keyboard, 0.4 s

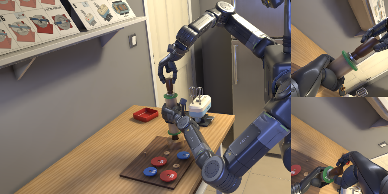R 56 402 1251, 1 100 0, -79 1 61, 29, tips 14 24 124, 24 69 125, 6 68 125, -10 43 56, -22 42 51. L 67 534 1286, 31 0 95, 95 0 -31, 5, tips 15 -32 122, 21 -57 123, 5 -45 119, -12 -52 120, -27 -82 110. Base. Camera 751, -4 35 94, 99 12 0

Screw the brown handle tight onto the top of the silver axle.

R> w1 q44 thumb 0 0 1 middle 0 1 0 ring 0 -2 3 L> w1 x5
